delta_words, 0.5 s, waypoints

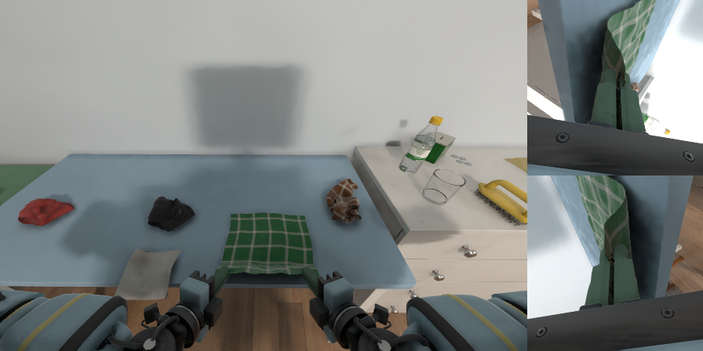R 105 488 213, -34 45 83, 6 89 -45, 2. L -94 487 214, 34 45 82, 7 -89 46, 2. Base. Head 0 40. Camera 1340, 0 64 77, 100 0 0

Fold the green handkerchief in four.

R right 1 up 19 away 23 tipnear 12 close 1 L up 19 away 23 tipnear 12 close 1 B500500500
